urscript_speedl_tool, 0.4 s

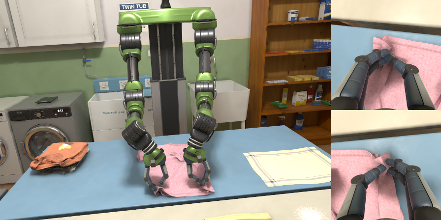R -69 578 805, 2 97 -25, -100 0 -9, 0, tips 0 -7 144, 12 7 146, -12 8 146. L 114 574 815, 22 95 -23, -97 19 -12, 0, tips 0 5 145, 12 -2 146, -12 -3 145. Base. Camera 1458, -2 31 95, 100 6 0

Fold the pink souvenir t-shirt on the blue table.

speedl(in_tool([0.000, 0.000, 0.000, 0.00, 0.00, 0.00]), a=5) # right
rq_move(255) # right
set_thumb([0.000, 0.000, 0.000]) # right
set_index([0.000, 0.000, 0.000]) # right
set_middle([0.000, 0.000, 0.000]) # right
speedl(in_tool([0.000, 0.000, 0.000, 0.00, 0.00, 0.00]), a=5) # left
rq_move(232) # left
set_thumb([0.000, 0.064, 0.016]) # left
set_index([0.000, -0.059, 0.013]) # left
set_middle([0.000, -0.052, 0.012]) # left
set_base([0.000, 0.000, 0.000])
